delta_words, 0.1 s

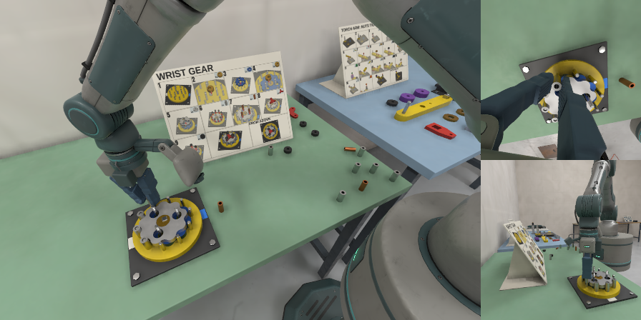R -233 426 318, 3 100 0, 99 -3 -11, 15. Camera 499, -2 69 72, 100 4 0

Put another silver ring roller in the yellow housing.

R down 7 away 1 tipaway 0 close 6
